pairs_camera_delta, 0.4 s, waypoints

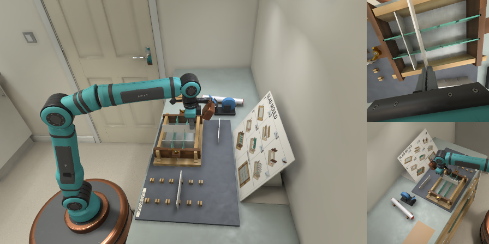R 41 20 1096, 7 77 63, 10 -63 77, 2. Camera 845, -7 -77 -63

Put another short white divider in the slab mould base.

position x=+1 y=+18 z=+14 grip=-2
